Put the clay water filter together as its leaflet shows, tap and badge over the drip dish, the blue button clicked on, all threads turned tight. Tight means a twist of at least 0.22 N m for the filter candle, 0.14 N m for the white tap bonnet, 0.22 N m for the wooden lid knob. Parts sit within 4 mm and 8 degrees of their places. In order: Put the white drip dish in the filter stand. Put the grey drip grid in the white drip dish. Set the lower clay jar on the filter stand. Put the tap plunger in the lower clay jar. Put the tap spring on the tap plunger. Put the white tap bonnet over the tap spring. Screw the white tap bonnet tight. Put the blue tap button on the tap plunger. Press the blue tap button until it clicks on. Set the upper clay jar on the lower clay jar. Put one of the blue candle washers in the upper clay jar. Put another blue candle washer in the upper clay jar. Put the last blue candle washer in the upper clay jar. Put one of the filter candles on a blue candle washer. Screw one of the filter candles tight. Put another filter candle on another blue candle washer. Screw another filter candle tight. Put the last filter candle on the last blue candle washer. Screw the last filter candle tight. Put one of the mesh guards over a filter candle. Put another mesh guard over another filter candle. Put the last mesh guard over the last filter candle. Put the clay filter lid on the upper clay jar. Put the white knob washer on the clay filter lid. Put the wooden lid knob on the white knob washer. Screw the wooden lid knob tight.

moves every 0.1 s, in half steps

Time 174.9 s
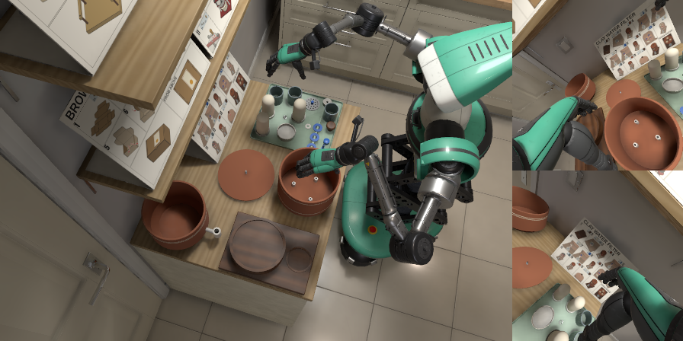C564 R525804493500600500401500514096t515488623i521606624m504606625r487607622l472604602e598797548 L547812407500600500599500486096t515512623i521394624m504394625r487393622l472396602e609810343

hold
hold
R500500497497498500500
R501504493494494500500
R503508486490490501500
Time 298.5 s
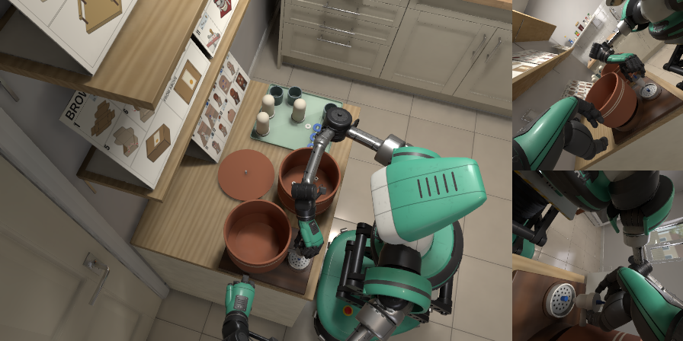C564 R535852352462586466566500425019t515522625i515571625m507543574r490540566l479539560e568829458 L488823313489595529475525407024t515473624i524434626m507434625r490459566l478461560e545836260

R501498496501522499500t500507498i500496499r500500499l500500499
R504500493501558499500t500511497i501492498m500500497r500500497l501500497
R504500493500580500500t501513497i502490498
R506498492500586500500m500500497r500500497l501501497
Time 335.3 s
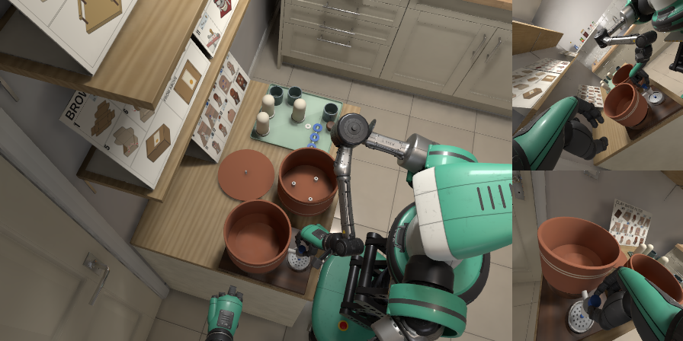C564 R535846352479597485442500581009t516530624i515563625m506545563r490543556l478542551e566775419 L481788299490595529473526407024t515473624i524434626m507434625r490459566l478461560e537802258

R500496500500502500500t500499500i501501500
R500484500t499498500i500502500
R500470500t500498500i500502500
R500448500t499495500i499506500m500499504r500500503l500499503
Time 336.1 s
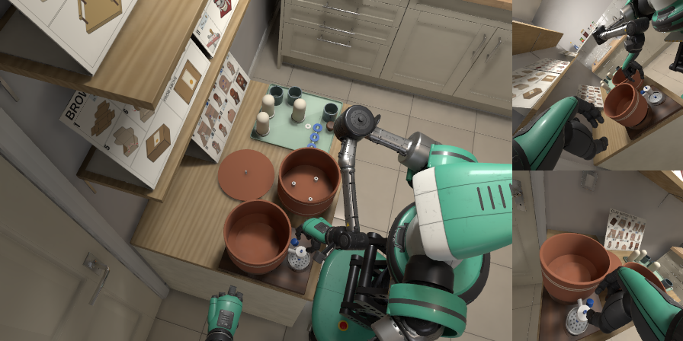C564 R535829352479597485443500582019t515523624i515571626m506544570r490540562l478540556e568768421 L481788299490595529473526407024t515473624i524434626m507434625r490459566l478461560e537802258

Ri500499500m500500502r500501503l500500502
Rm500500502r500500502
R500500500m500500503r500500502
Rl501500501
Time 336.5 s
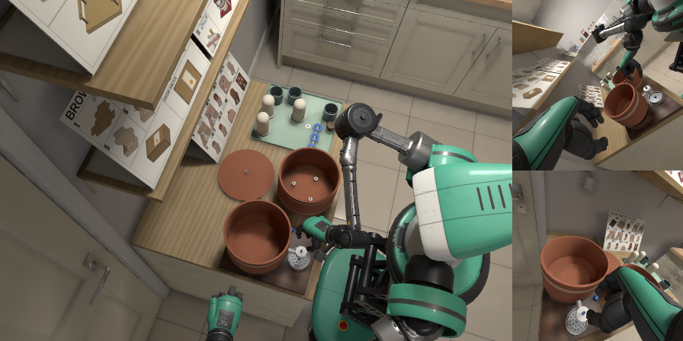C564 R535827352479597485442500582019t515523624i515570626m506544572r490541565l478540558e569767421 L481788299490595529473526407024t515473624i524434626m507434625r490459566l478461560e537802258

Ri500501500r500500501
Rt517504501i500511500m500498507r500500502
Rt541526492i499541494m498513535r500499518l500498507
Rt550547476i504556483m496558551r496527549l496507531
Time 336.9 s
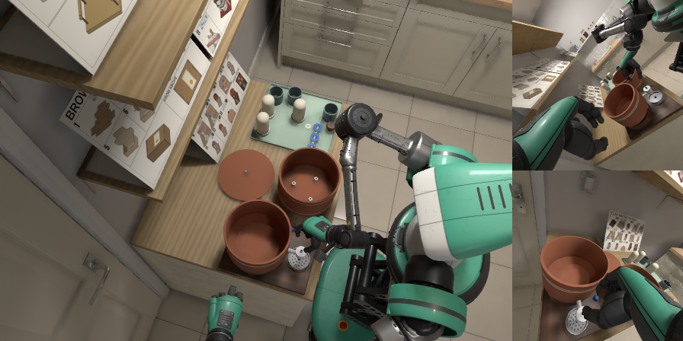C564 R535827352479597485443500582020t525525625i515577626m506542578r490541567l479540559e569767421 L481788299490595529473526407024t515473624i524434626m507434625r490459566l478461560e537802258

Rt533561460i509551478m498602524r492579545l487543544
Rt502558457i509532479m500595491r492598514l479578522
Rt487539470i508516487r497572487l484572496
Rt495513488i504506494m501515489r500529484l491537485
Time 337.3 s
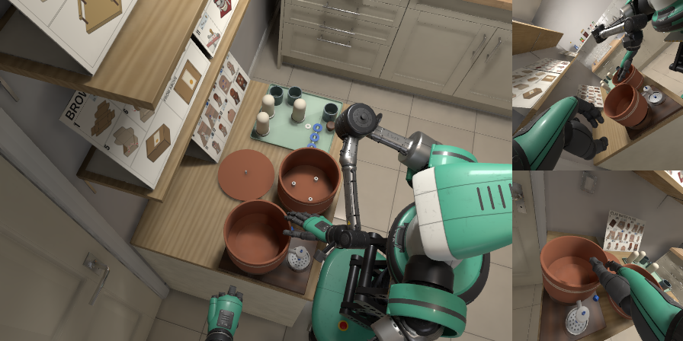C564 R535827352479597485442500582032t568594580i523637603m504645610r482625613l461597603e569767421 L481788299490595529473526407024t515473624i524434626m507434625r490459566l478461560e537802258

Rt498498503i498490509m500494505r501504497l499508494
Rt497482513i491459526m499451523r501476512l501492505
Rt485470514i492425526m500408503r504426509l509456513
Rt473460506i495425513m502408464r507407472l517427489
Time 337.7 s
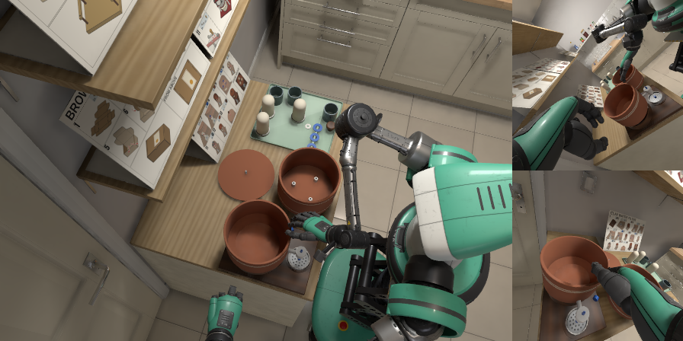C564 R535827352479597485443500582000t555586587i518601625m503599625r484607618l461602600e569767421 L481788299490595529473526407024t515473624i524434626m507434625r490459566l478461560e537802258

Rt467460494i500447499m503444453r506433449l516436465
Rt477473493i501474495m502484469r503475459l516470458
Rt488486495i500493498l506495477
Rt495494498i500498500m500500494r500500494
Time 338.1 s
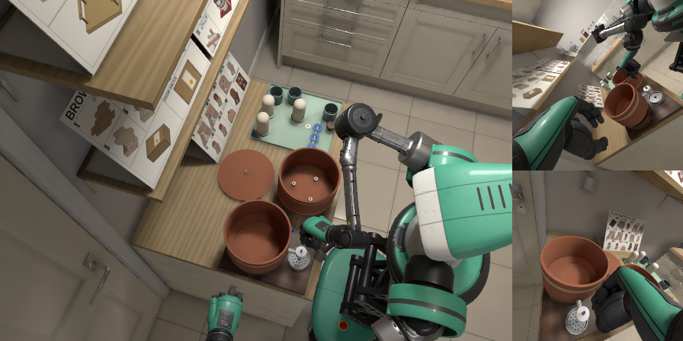C564 R535827352479597485443500582000t524547582i517548624m506544579r490540571l478539562e569767421 L481788299490595529473526407024t515473624i524434626m507434625r490459566l478461560e537802258

R500500500501498501500i500499500l500500497
R500506500508488503500t498498499i500499500
R501512499516478504500l500500499
R503514497520472506500
